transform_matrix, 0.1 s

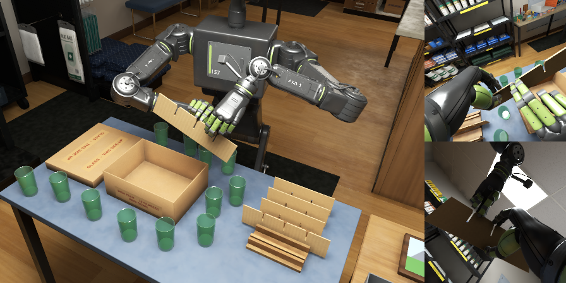R 456 2 325, 100 -5 -1, 3 37 93, 61, tips 15 9 124, 24 83 125, 7 86 126, -10 42 58, -22 41 53. L 480 65 339, 2 -37 -93, -99 12 -7, 8, tips 15 -35 124, 24 -58 125, 7 -58 126, -10 -40 66, -22 -39 59. Base. Camera 1361 344 981, -77 -24 -60, -33 95 3
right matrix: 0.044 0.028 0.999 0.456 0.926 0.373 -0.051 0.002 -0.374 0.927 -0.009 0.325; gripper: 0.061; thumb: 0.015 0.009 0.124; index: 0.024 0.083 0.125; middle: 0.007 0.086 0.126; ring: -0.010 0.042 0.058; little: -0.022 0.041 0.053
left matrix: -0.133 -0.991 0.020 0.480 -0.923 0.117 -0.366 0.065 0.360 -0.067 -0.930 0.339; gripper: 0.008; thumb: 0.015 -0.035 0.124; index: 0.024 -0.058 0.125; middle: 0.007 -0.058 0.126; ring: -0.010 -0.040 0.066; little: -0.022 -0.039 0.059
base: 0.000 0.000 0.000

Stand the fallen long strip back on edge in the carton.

right gripper: 0.047; thumb: 0.015 0.013 0.124; middle: 0.007 0.082 0.125; ring: -0.011 0.042 0.058; little: -0.021 0.041 0.053
left matrix: -0.133 -0.991 0.020 0.481 -0.923 0.116 -0.366 0.065 0.360 -0.067 -0.930 0.339; gripper: 0.000; thumb: 0.015 -0.039 0.124; index: 0.024 -0.053 0.125; middle: 0.007 -0.052 0.126; little: -0.021 -0.039 0.059
